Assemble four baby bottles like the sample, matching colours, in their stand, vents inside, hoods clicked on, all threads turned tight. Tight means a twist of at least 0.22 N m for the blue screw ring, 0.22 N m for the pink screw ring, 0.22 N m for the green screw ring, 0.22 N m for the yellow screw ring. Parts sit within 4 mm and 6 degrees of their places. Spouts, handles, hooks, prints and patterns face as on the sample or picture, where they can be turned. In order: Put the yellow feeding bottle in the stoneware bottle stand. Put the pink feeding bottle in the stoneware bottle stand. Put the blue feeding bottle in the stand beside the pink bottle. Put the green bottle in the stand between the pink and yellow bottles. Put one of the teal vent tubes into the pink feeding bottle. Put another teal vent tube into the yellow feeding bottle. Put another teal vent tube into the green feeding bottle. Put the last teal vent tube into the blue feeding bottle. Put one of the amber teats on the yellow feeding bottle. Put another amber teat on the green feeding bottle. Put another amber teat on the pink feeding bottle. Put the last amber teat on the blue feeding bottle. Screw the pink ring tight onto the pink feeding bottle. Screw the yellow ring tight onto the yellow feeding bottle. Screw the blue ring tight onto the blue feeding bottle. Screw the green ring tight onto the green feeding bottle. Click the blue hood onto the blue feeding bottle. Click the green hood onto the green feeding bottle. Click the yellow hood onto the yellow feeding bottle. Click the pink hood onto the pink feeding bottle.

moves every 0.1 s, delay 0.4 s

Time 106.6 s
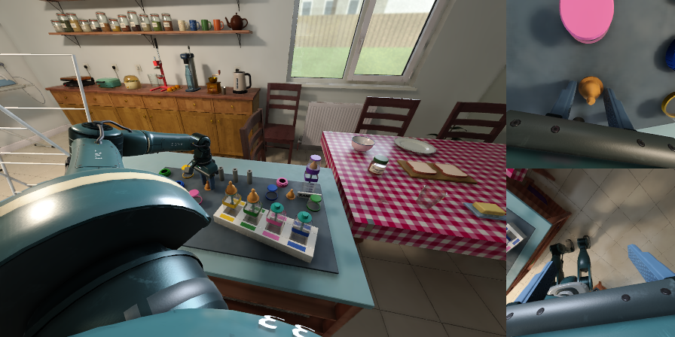C536 R612517242500600500569501428110e589483173 L450630393500600500422500562043e414545334 E546536

hold
L501500500500500500496
hold
hold
hold
L500486499500498500500
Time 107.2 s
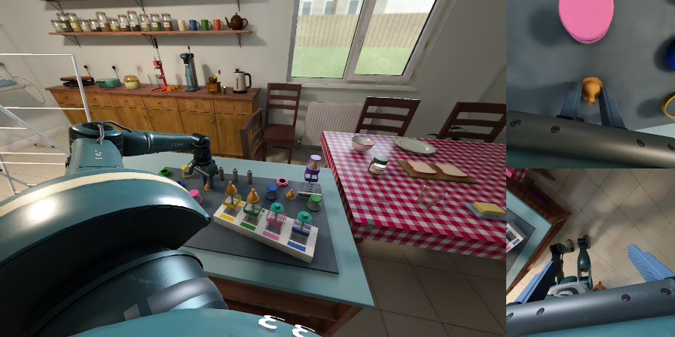C536 R612517242500600500569501428110e589483173 L450630393500600500422500562028e414545334 E546536

L501471498500494500500
L504457496500490500500
L508451492500487500500
L514451487500486500500
L521455482499486500500
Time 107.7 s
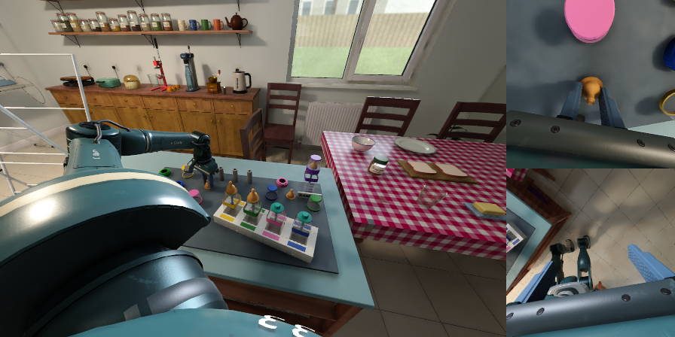C536 R612517242500600500569501428110e589483173 L450624393500600500419500559027e412544333 E546536

L527461477499486500500
L532467473500486500500
L536474470500486500500
L538481468499486500500
L540486467499485500500
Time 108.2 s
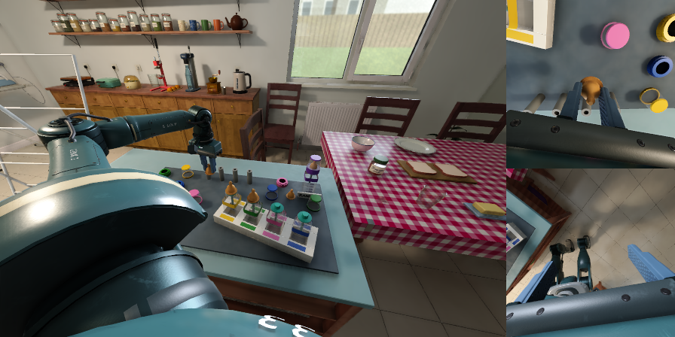C536 R612517242500600500569500428110e589483173 L460600385500600500407500537027e409541329 E546536

L541488466500485500500
L541489466500486500500
L541490466500486499500e522501517
Re501498499 L541491466499485499500e526499518
L541491466499485500500e530500520
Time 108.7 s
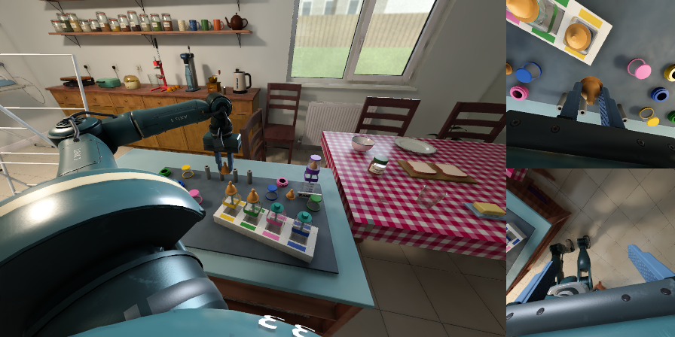C536 R612517242500600500569500428110e589483173 L478590370500600500401500514027e412541332 E546536

L541493466500486500500e535501521
L542498465500486500500e538502519
L539506467500486500500e538501517
L535513471500486499500e535505512
L524520481500488499500e525508507
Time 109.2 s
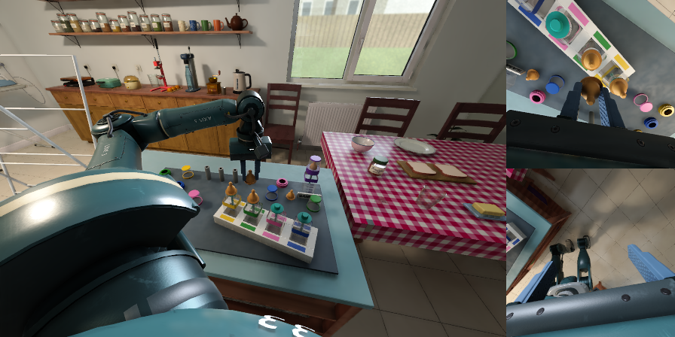C536 R612518242500600500569500428110e590483173 L500585351500600500401500488027e424543341 E546536

L513524490499491499500e511509503
L505517496e502504501
Le500500500
hold
hold
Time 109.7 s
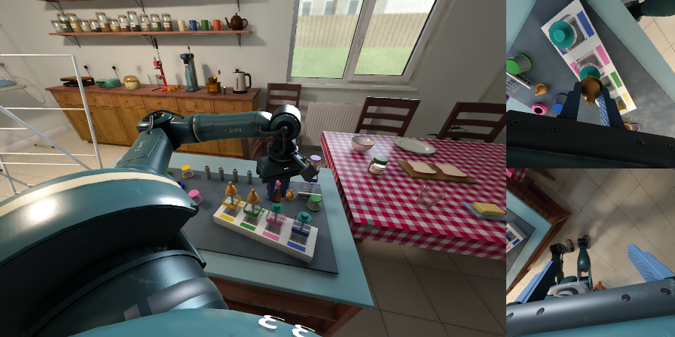C536 R612517242500600501569501428110e589483173 L517592336500600500407500464027e443546349 E546536

L499502501
L499503501
L499507501
L499509500
L500508500
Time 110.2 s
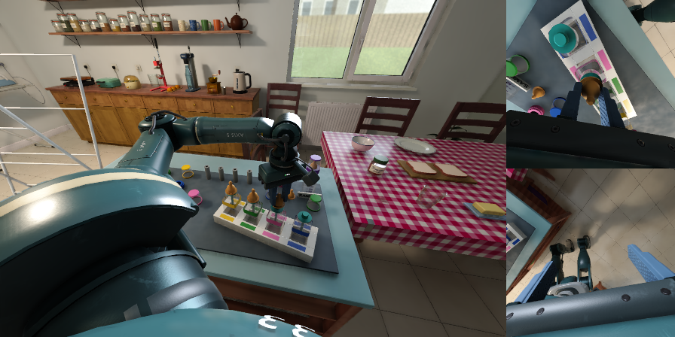C536 R612517242500600500569501428110e589483173 L518593336500600500407500463027e443545349 E546536

L500506500
hold
L500501500
hold
hold
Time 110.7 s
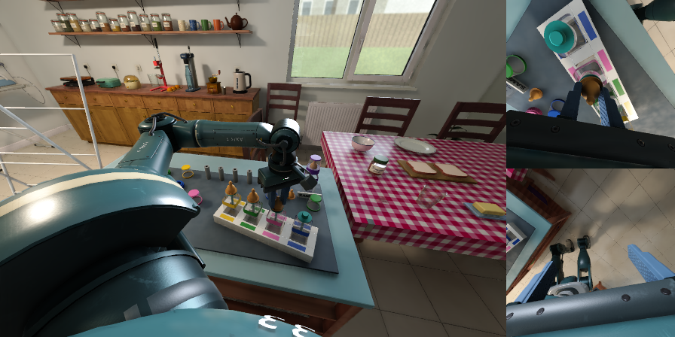C536 R612517242500600500569501428110e589483173 L517597336500600500407500463027e443547349 E546536

L500500500500500500510
hold
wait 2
L500493500500499500500
L500480500
L502471503499496500500
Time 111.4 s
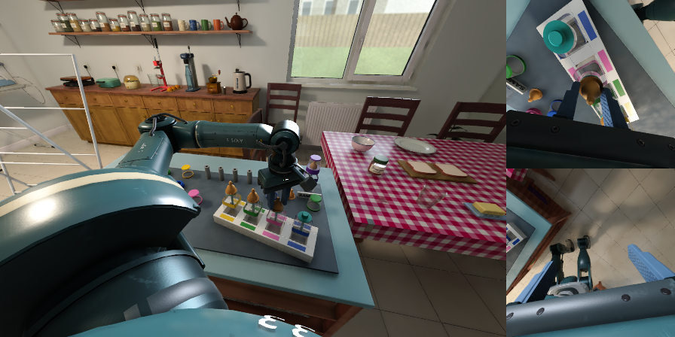C536 R612517242500600500569501428110e589483173 L517598336500600500407500463037e443547348 E546536

L504470508498492500500
L509478517497489499506
L514492527497487498500
L518507535497486498500
L519518538497485497500
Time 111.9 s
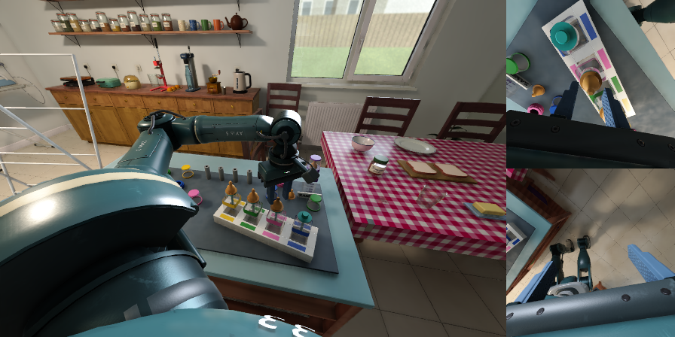C536 R612517242500600500569501428110e589483173 L518590337500600499408500460037e443545349 E546536

L519524539497484497500
L519527539497483497500
L519529538497483496500
L519531537497483496500
L518533535498483496500
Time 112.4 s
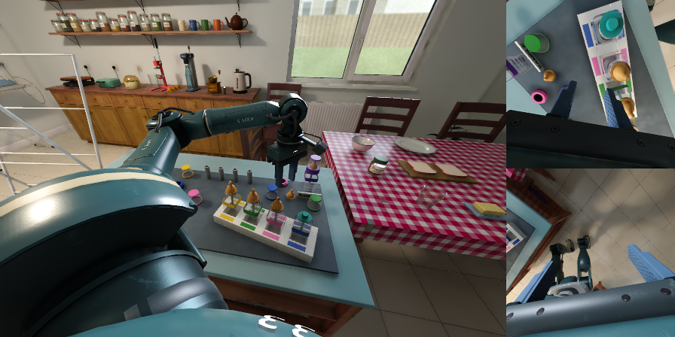C536 R612517242500600500569501428110e589483173 L525588351504600494420500440043e448545350 E546536

L517536532499484496500
L513536525499485496500
L508533516499488497500
L504523508500492498500
L502511503
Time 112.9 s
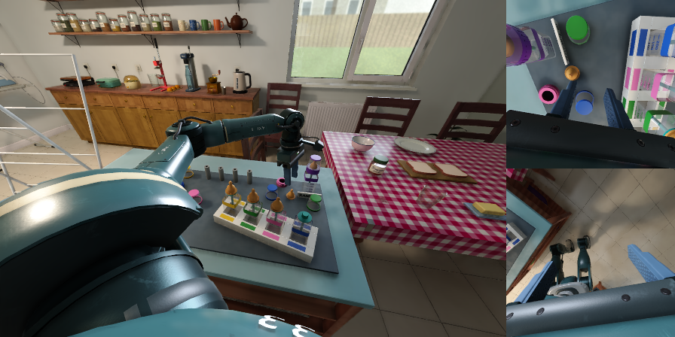C536 R612517242500600501569501428110e589483173 L535604371513599490443499418043e458551351 E546536

hold
hold
L501510499
L501521499
L501527499
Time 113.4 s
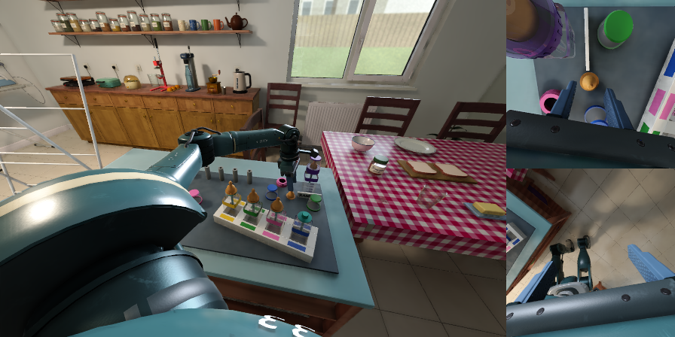C536 R612517242500600501569501428110e589483173 L539618379519598492459500409043e462557350 E546536

L501524500
L500517500
L500509501
hold
L500501500
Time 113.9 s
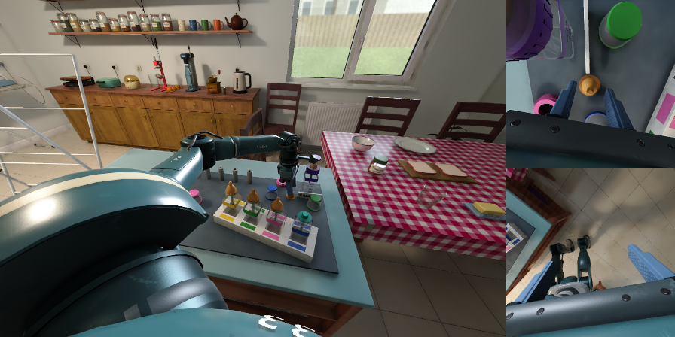C536 R612517242500600500569501428110e589483173 L540626379519598492459500409043e464561349 E546536

L500500500500500500482
L500500500
hold
hold
hold
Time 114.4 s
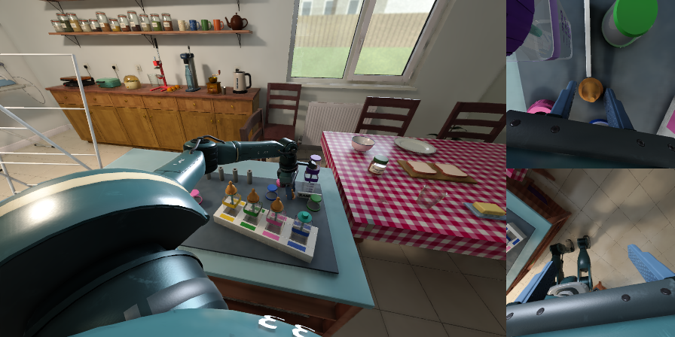C536 R612517242500600500569501428110e589483173 L540630379519598492459500409043e464562349 E546536

hold
L500487499500502500497
L500473499500505500500
L499460499500510500500
L499454496499513500500e496479503
L499453487499514500500
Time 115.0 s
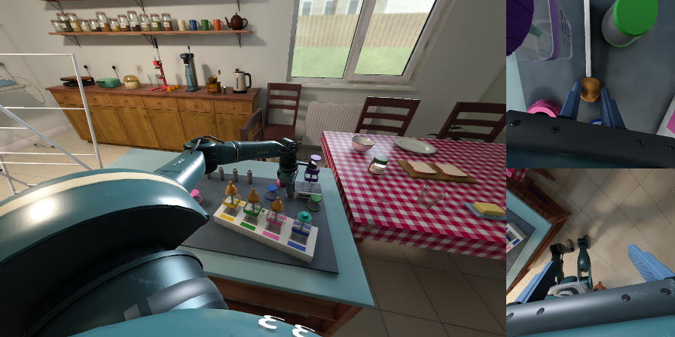C536 R612517242500600500569501428110e589483173 L540630379519598492459500409028e464562349 E546536

L498458476500515500500
L497468464500515500500
L496477456500515500500
L496482452500515501500
L497483451500515501500
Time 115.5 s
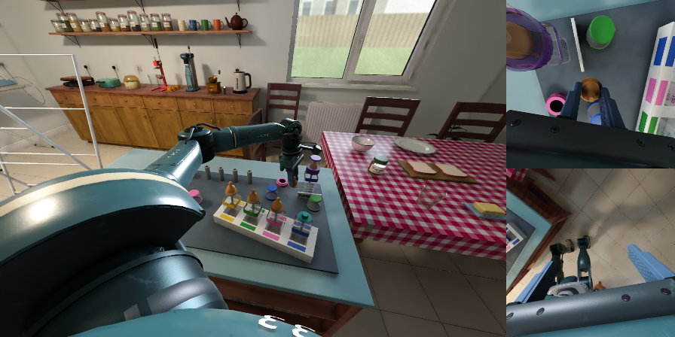C536 R612517242500600500569501428110e589483173 L540607375517598488441500420027e461552351 E546536

L497484451499514500500
L497485451499514500500
L497488451499514500500
L498492453499514500500
L498501464500511500500
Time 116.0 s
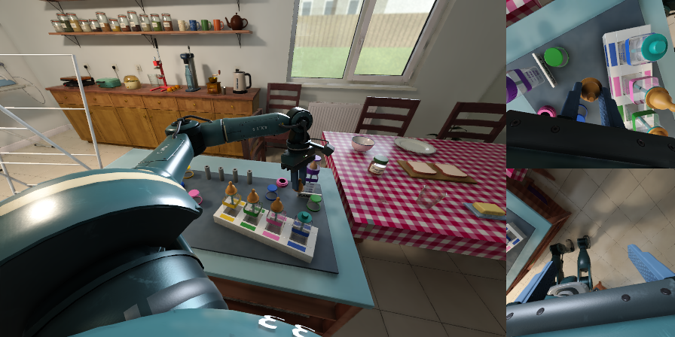C536 R612517242500600500569501428110e589483173 L538596353513598485422501437027e456549351 E546536

L498507477500508500500
L499507489
L500503497499502500500
hold
hold
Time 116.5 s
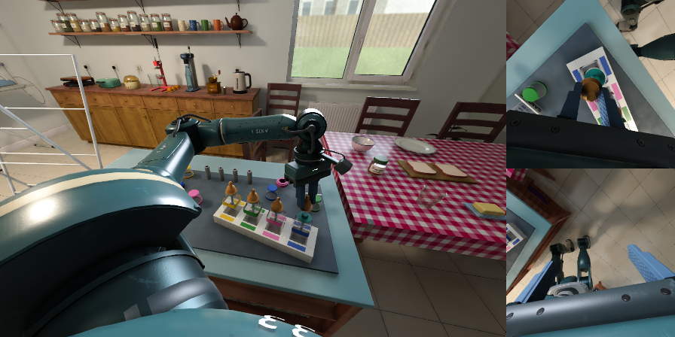C536 R612517242500600500569501428110e589483173 L536591329509598482409501458027e457549351 E546536

L500502502
L500504503
L500507502
L500509501
L500509500
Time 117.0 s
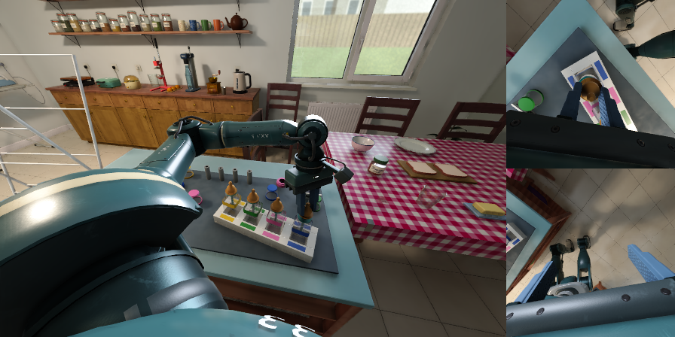C536 R612517242500600500569501428110e589483173 L536593326508598481408500462027e458550351 E546536

L500506500
L500503500
hold
hold
hold
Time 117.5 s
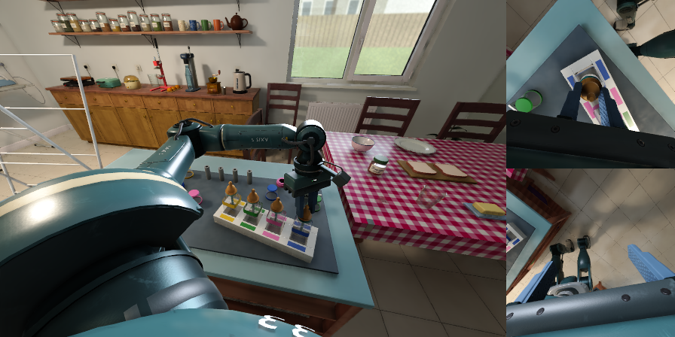C536 R612517242500600500569501428110e589483173 L536597327508598481408500461027e457551351 E546536

L500500500500500500510
hold
hold
hold
L500493500
L500480500
